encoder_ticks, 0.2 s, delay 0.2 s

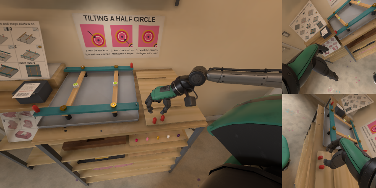R joints 70 107 -80 136 96 -39 -19, 341 -300 98, 0 -1 -100, 75 66 0, 32, tips 15 23 124, 24 70 125, 6 70 125, -10 40 66, -22 39 60. L joints 57 105 -44 130 98 -54 9, 397 323 218, 0 -1 -100, -93 37 0, 96, tips 15 12 123, 21 -106 124, 4 -106 125, -13 -107 122, -28 -104 102. Torso joints 281. Base. Head -33 38. Camera 109 -47 492, 61 -43 -67, -54 -84 5
2840,3271,1139,3590,3142,1603,1835,32,15,23,124,24,70,125,6,70,125,-10,40,66,-22,39,60,2695,3239,1546,3522,3161,1432,2147,96,15,12,123,21,-106,124,4,-106,125,-13,-107,122,-28,-104,102,281,0,0,2048,1674,2480

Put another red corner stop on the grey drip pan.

2816,3255,1117,3578,3111,1636,1838,32,15,23,124,24,70,126,6,70,125,-10,40,66,-21,39,59,2695,3240,1546,3522,3160,1432,2148,96,15,12,123,21,-106,124,4,-106,125,-13,-107,122,-28,-104,102,281,0,0,2048,1674,2480
